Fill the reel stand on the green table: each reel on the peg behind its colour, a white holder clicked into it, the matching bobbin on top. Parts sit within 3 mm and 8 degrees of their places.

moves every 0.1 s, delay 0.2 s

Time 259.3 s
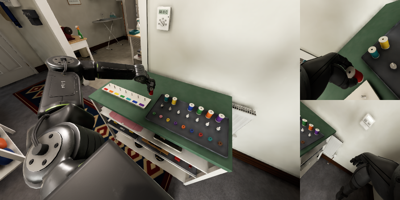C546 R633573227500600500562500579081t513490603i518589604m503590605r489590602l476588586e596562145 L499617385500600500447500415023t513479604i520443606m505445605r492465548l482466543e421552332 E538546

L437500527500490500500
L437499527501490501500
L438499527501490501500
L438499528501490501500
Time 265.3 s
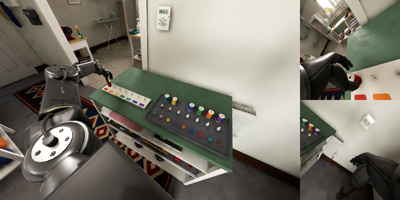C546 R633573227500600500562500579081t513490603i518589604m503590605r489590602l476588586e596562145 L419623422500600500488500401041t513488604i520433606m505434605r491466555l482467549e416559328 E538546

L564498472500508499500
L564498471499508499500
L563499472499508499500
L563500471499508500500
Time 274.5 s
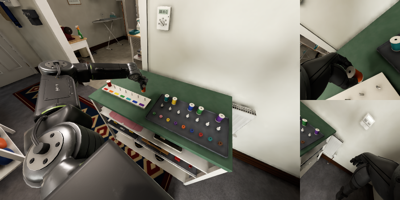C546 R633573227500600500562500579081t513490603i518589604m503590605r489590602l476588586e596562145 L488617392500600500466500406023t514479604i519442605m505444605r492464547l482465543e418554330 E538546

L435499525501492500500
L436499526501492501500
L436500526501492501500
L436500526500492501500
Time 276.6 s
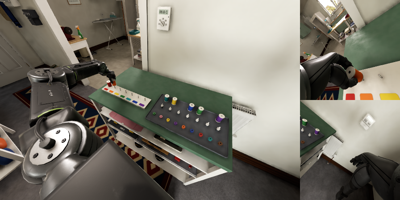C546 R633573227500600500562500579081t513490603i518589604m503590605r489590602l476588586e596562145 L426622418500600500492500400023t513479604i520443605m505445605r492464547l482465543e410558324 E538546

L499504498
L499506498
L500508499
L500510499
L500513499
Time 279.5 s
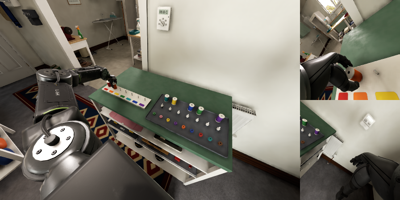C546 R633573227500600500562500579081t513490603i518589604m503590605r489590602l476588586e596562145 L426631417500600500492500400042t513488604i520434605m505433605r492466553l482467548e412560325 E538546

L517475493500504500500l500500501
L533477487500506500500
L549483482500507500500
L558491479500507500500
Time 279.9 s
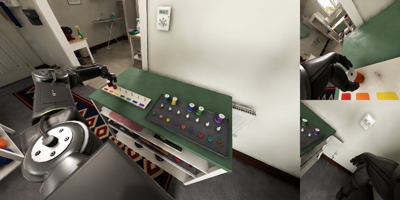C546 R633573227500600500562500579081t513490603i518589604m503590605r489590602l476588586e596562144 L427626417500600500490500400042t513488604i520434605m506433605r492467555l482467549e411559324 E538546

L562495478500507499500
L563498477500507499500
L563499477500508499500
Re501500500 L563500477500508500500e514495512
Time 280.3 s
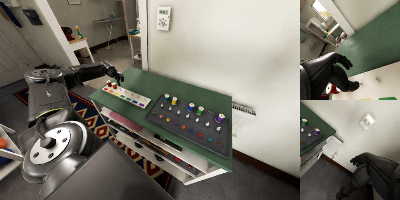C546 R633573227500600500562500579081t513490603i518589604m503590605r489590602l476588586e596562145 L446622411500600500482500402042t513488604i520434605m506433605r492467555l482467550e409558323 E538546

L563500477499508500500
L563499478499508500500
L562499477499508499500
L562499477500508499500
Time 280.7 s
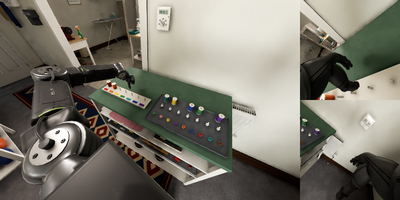C546 R633574227500600500562500579081t513490603i518589604m503590605r489590602l476588586e596562145 L465622404500600501474501403042t513488604i520434605m506433605r492467555l482467550e413557326 E538546

Re500500499 L562499477500507499500e529495518
L562499478500507500500e533494519
L562499478500508500500e537493519
L562499478500508500500
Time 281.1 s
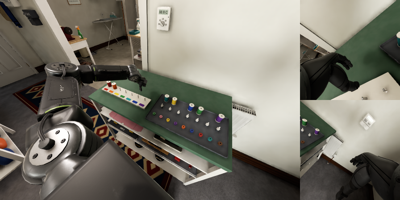C546 R633574227500600500562500579081t513490603i518589604m503590605r489590602l476588586e596562145 L489622395500600500465500406042t513488604i520434605m506433605r492467555l482467550e421556332 E538546

L562499477500508499500
L562499477500508499500
L562499477500507499500
L562500478500507500500e549497511
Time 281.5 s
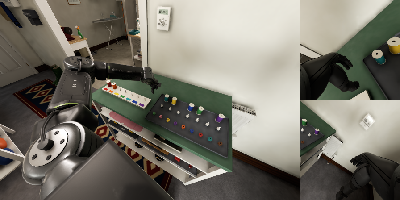C546 R633573227500600500562500579081t513490603i518589604m503590605r489590602l476588586e596561144 L511621388500600500456500410042t513488604i520434605m506433605r492467555l482467550e434554338 E538546

L559502479500507500500
L553505481500507500500
L541509485500506499500
L527511489500504499500
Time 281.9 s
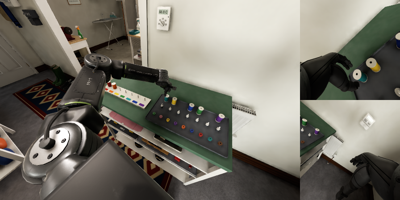C546 R633573227500600500562500579081t513490603i518589604m503590605r489590602l476588586e595561144 L532622380500600500449500414042t513488604i520434605m506433605r492467555l482467550e450554342 E538546

L513508494
L505504497
hold
hold
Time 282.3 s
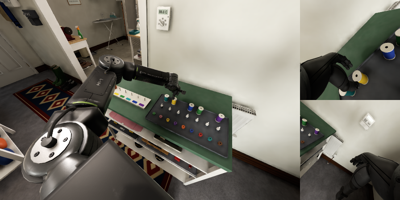C546 R632573227500600500562500579081t513490603i518589604m503590605r489590602l476588586e595561144 L544625376500600500444500417042t513488604i520434605m506433605r492467555l482467550e460556343 E538546

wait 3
L497499500
L497499501
L497499501
hold
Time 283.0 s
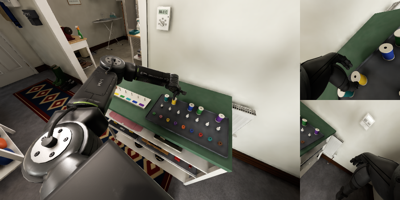C546 R633573227500600500562500579081t513490603i518589604m503590605r489590602l476588586e595561144 L544625376500600500444500417042t513488604i520434605m506433605r492467555l482467550e460556343 E538546

hold
hold
L499508499
L499516498
L498521498
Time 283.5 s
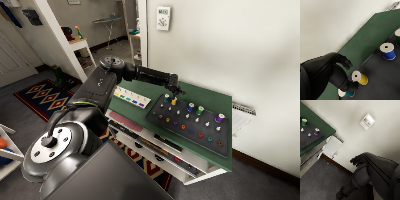C546 R633573227500600500562500579081t513490603i518589604m503590605r489590602l476588586e595561144 L544625376500600500444500417042t513488604i520434605m506433605r492467555l482467550e460556343 E538546

L498519499
L499512500
L499506500
hold
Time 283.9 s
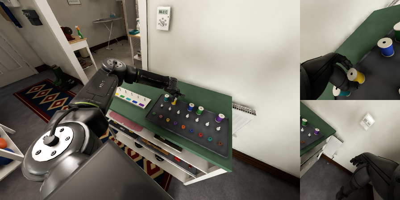C546 R633573227500600500562500579081t513490603i518589604m503590605r489590602l476588586e595561144 L544631376500600500444500417042t513488604i520434605m506433605r492467555l482467550e461559343 E538546

hold
hold
Lt500495500i500504500m500505500
hold
Lt500495500i500504500
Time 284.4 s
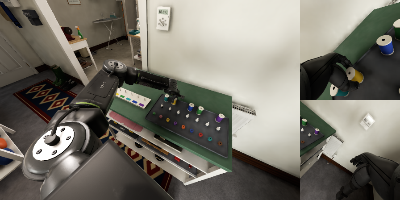C546 R633573227500600500562500579081t513490603i518589604m503590605r489590602l476588586e595561144 L544633376500600500444500417042t513488604i520434605m506433605r492467555l482467550e461560343 E538546

Lt500496500i500504500m500504500
Lt500496500i500504500m500504500
Lm500504500
Lt500496500i500503500m500504500
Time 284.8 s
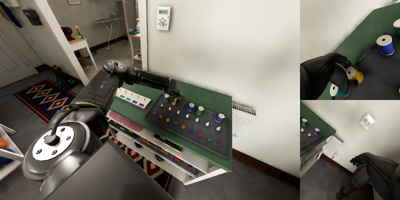C546 R633573227500600500562500579081t513490603i518589604m503590605r489590602l476588586e595561144 L544633376500600500444500417031t513483604i520439605m506439605r492467555l482467550e461560343 E538546

Li500503500m500504500
Lt500501500i500499500m500502500
Lt500494499i500501500
Lt501487497i499504499m499505498r500500498l501500498
Lt501484496i499506499m499506498
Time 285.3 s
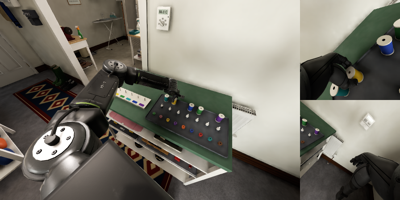C546 R633573227500600500562500579081t513490603i518589604m503590605r489590602l476588586e595561144 L544633376500600500444500417027t513482605i520441605m506443605r492467555l482467550e461560343 E538546

L499494499t501489497m500505498r500500497e500493500
L499484499500499500500t500489498i500507499m500507498l500500498
L496471500500497500500r500500498
L491459502500495500500t500488497r500500498l500500498
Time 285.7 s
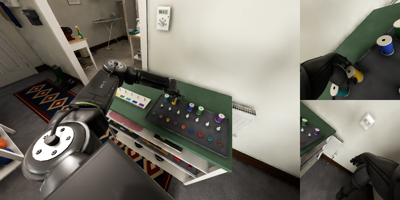C546 R633573227500600500562500579081t513490603i518589604m503590605r489590602l476588586e595561144 L544632376500600500444500417024t513478604i519441605m505443605r492467553l483467548e461560342 E538546

L477459506500494500500t501486497r500500498l500500498
L460469512500493500500t501484495i499507498m500507497r500500498
L444483517500493500500t501483495i499508498m500508497r500500498l500499498e454492494
L436493520500492500500e450496491
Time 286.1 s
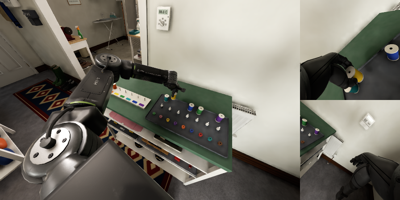C546 R632574227500600500562500579081t513490603i518589604m503590605r489590602l476588586e595561144 L541621377500600500448500415023t513479604i520442605m505444605r492467551l482467546e457554343 E538546

L433498521500493500500r499499498e452500489
L433500521500493500500l500499499e453501486
L433500521499492500500
L434500520500492501500
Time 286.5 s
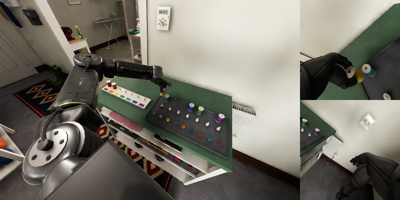C546 R633573227500600500562500579081t513490603i518589604m503590605r489590602l476588586e595562144 L519617384501600500456501410023t513479604i520442605m505444605r492466548l482466544e441553340 E538546

L434500520500492501500r500499499
L434500520500493501500
L434499520500493500500
L434499520500492500500
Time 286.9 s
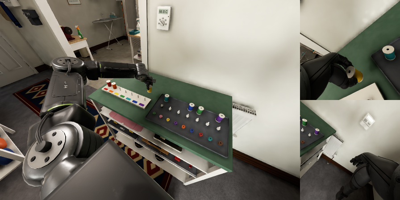C546 R633573227500600500562500579081t513490603i518589604m503590605r489590602l476588586e596561145 L496617392500600500465500406023t513479604i520442605m505444605r491465547l482465543e425554334 E538546

L434500520500492500500
L435500520500492500500
L435500520500493501500
L435500520500492501500
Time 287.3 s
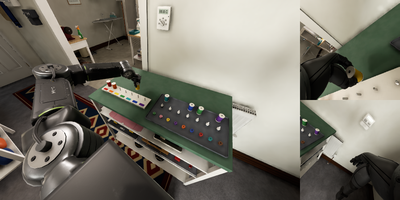C546 R633573227500600500562500579081t513490603i518589604m503590605r489590602l476588586e596561145 L476616398501600500472500404023t513479604i520442605m505444605r492465547l482465543e414556327 E538546

L436501519500492501500
L439503518500493500500
L448507515501494500500
L462511511501495500500
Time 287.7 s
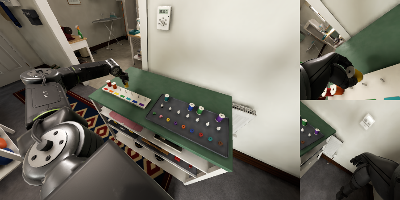C546 R633573227500600500562500579081t513490603i518589604m503590605r489590602l476588586e596561145 L451617406500600500482500402023t513479604i520442605m505444605r492465547l482465543e408558322 E538546

L477511507
hold
hold
hold
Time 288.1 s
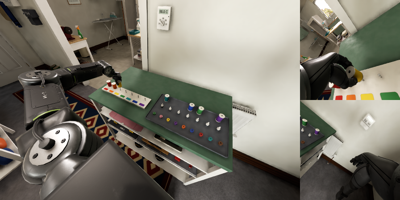C546 R633573227500600500562500579081t513490603i518589604m503590605r489590602l476588586e596561145 L439620410501600500487500401023t513479604i520442605m505444605r492465547l482465543e407559320 E538546

hold
hold
hold
L501499498
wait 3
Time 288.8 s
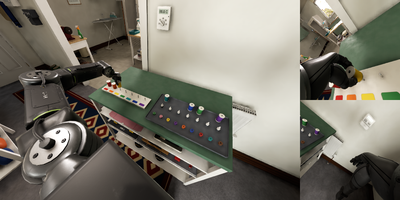C546 R633573227500600500562500579081t513490603i518589604m503590605r489590602l476588586e596561145 L439621411500600500487500401023t513479604i520442605m505444605r492465547l482465543e407559320 E538546

L499502498
L498505497t502483495i498509497r500499500
L498507497
L499508498
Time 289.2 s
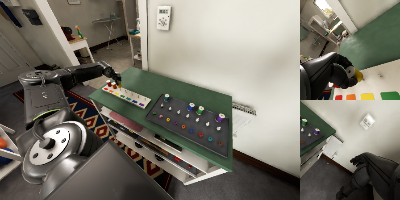C546 R633573227500600500562500579081t513490603i518589604m503590605r489590602l476588586e596561145 L439621410501600500488500401023t513479604i520442605m505444605r492465547l482465543e406559320 E538546

L500510499
L500513499
L500514499
L499514499
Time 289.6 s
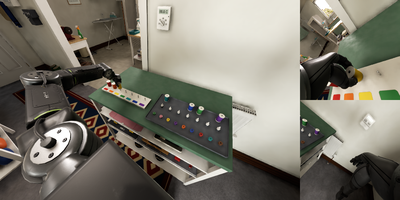C546 R633573227500600500562500579081t513490603i518589604m503590605r489590602l476588586e596561145 L439625410500600500487500401023t513479604i519442605m505444605r492464547l482465543e407559321 E538546

L499511499
L500508499
L500504499
hold
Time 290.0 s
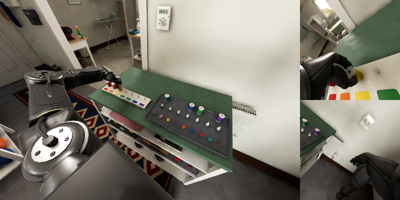C546 R633573227500600500562500579081t513490603i518589604m503590605r489590602l476588586e596561145 L438630410500600500488500401023t513479604i519442605m505444605r492464547l482465543e408560322 E538546

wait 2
Lt500491498i500504499m500504499
Lt500499500i500500501m500500501
Lt500501500i500499500m500499500
Lt500502500i500498500m500498500
Lt500502500m500498500
Lt500502500i500497500m500497500
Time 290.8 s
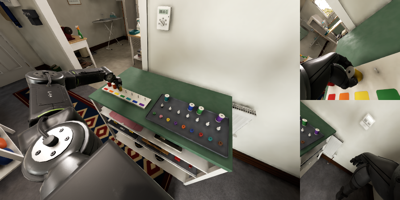C546 R633573227500600500562500579081t513490603i518589604m503590605r489590602l476588586e596561145 L438630410500600500488500401025t513480605i520441605m505443606r492464547l482465543e408560322 E538546

Lt500507500i500493500m500492500r500500502l500500501
Li500495500r500501503l501502503
Lr500502506l500502505
Li500499500l500501502
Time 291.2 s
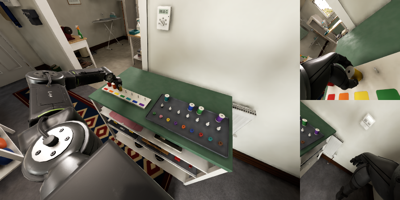C546 R633573227500600500562500579081t513490603i518589604m503590605r489590602l476588586e596561145 L438631410500600500487500401030t513482604i520438605m505440605r492464547l482465543e408560322 E538546

Lr500500503l500500501
Lr500500502l500500501
Lr500500502
hold
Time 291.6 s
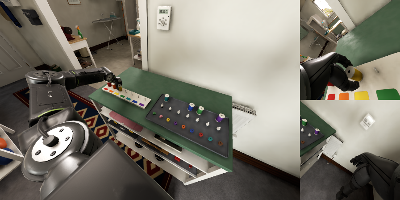C546 R633573227500600500562500579081t513490603i518589604m503590605r489590602l476588586e596561145 L438630410500600500488500401041t513488604i520434605m505434605r492466554l482467548e408560322 E538546

L500493499l500500501
L500483499500501500500r500500501l501500501
L510476495500503500500
L526475488500506500500l501500501
L544480482500507500500l500500501
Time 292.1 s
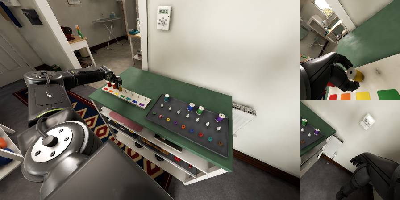C546 R633573227500600500562500579081t513490603i518589604m503590605r489590602l476588586e596561145 L439627410500600500487500401042t513488604i520434605m505434605r492466555l482467549e408559321 E538546

L556487478500508500500
L562494475500508500500
L564498474500508500500
L564499474499508500500
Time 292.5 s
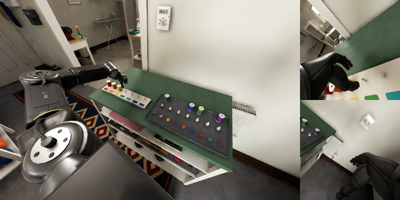C546 R633573227500600500562500579081t513490603i518589604m503590605r489590602l476588586e596561145 L454621404500600501479501402042t513488604i520434605m505434605r492466556l482467550e407559321 E538546

L565499474499509500500
L564499474499509499500e522497519
L564500474500509499500e525496521
L564499474500508499500e530495521
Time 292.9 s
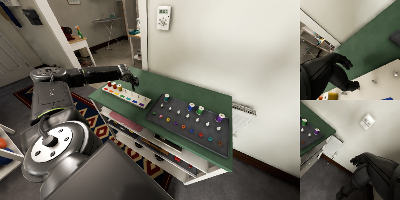C546 R633573227500600500562500579081t513490603i518589604m503590605r489590602l476588586e596561145 L473621396500600500471500404042t513488604i520434605m505434605r492466556l482467550e411558325 E538546

L564499474500508500500
L564499474500508500500
L564499475500509500500
L564500474500509499500
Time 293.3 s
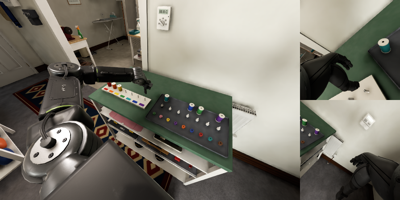C546 R633573227500600500562500579081t513490603i518589604m503590605r489590602l476588586e596561145 L498621386500600500460500408042t513488604i520434605m505434605r492466556l482467550e421557332 E538546

L564499474500508499500e546499519
L564499474500508499500e548497515
L564499474500508500500e552498514
L563499474500509500500e553500510
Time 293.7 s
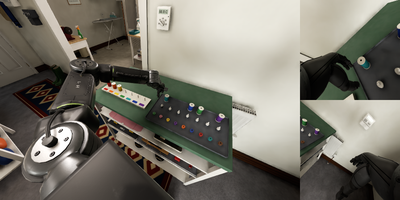C546 R633573227500600500562500579081t513490603i518589604m503590605r489590602l476588586e596561145 L518621379500600500452500412042t513488604i520434605m505434605r492466556l482467550e435557338 E538546

L564499475500508499500e553500507
L563499475500508499500
L564499474500508499500
L563499474500509500500
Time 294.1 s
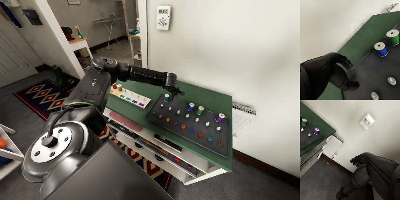C546 R633573227500600500562500579081t513490603i518589604m503590605r489590602l476588586e596561145 L540621370500600500444500417042t513488604i520434605m505434605r492466556l482467550e453557342 E538546

L563499474500509499500e558503493
L561500476501508499500
L559502477501508499500
L550506480501507499500
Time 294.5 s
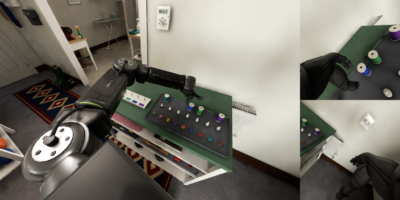C546 R632573227500600500562500579081t513490603i518589604m503590605r489590602l476588586e595561145 L565621360500600499435499424042t513488604i520434605m505434605r492466556l482467550e473558342 E538546

L536510485500505499500
L521511491500503499500
hold
hold
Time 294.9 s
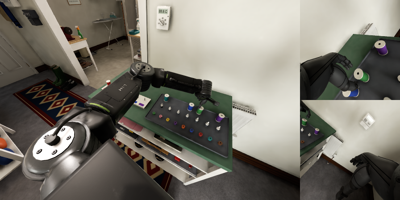C546 R632573227500600500562500579081t513490603i518589604m503590605r489590602l476588586e595561145 L580622354500600500429500429042t513488604i520434605m505434605r492466556l482467550e490560337 E538546

hold
hold
hold
hold
hold
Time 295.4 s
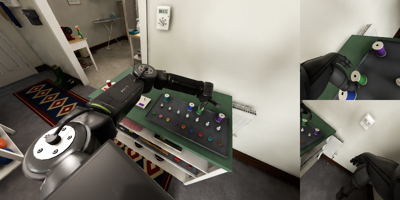C546 R632573227500600500562500579081t513490603i518589604m503590605r489590602l476588586e595561145 L583624353500600500428500430042t513488604i520434605m505434605r492466556l482467550e492562335 E538546

L498499501
L497499501
hold
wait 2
L499508500
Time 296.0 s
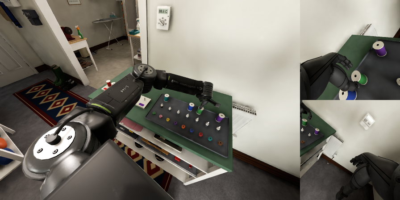C546 R632573227500600500562500579081t513490603i518589604m503590605r489590602l476588586e595561145 L583624353500600500428500430042t513488604i520434605m505434605r492466556l482467550e492562336 E538546

L499516500
L499521499e504510497
L499519499e504509497
L499512500e504505497
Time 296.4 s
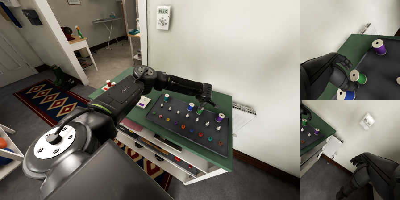C546 R632573227500600500562500579081t513490603i518589604m503590605r489590602l476588586e595561145 L583628353500600500429500430042t513488604i520434605m505434605r492466556l482467550e492563335 E538546

hold
L498501499
hold
hold
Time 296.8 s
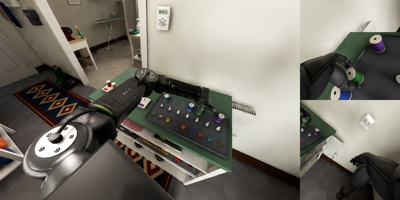C546 R632574227500600500562500579081t513490603i518589604m503590605r489590602l476588586e595562144 L583633353500600500428500430042t513488604i520434605m505434605r492466556l482467550e493566335 E538546

Lt500497500i500502500m500503500
Lt500495500i500505500m500505500
Lm500505500
Lt500495500i500504500m500505500
Lt500496500i500504500m500505500
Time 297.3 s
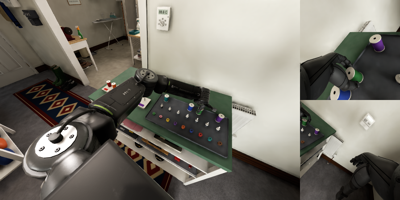C546 R632574227500600500562500579081t513490603i518589604m503590605r489590602l476588586e595562144 L583633353500600500429500430039t513487604i520435605m505435605r492466556l482467550e493566335 E538546

Lt500496500i500504500m500505500
Lt500496500i500504500m500505500
Lt500501500i500504500m500500499
hold
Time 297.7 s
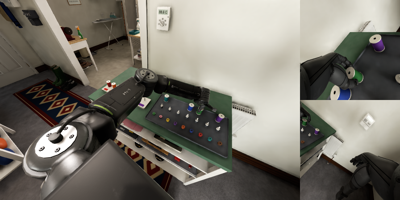C546 R632574227500600500562500579081t513490603i518589604m503590605r489590602l476588586e595562144 L583633353500600500429500430028t513482605i520441605m505441606r492466556l482467550e493566335 E538546

Lt500493499i500501500m500504499r500500499
Lt501484496i500503499m500507498r500500497l500500498
Lt501487497i500502499m500506499l501500498
L499498500t501488497i499505499m500506498
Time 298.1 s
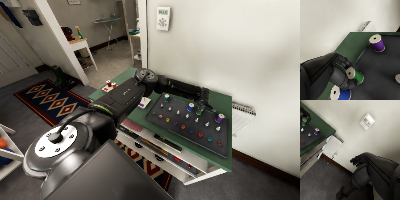C546 R632574227500600500562500579081t513490603i518589604m503590605r489590602l476588586e595562144 L583633353500600500429500430027t513483605i520443605m505442605r492466556l482467550e493566335 E538546

L499490500500499500500m499507498r500500498l501500498
L498479500500498500500t501488497r500500498
L495465501500496500500i499506498r500500498l500500498
L488457503500495500500r500500498l500500498
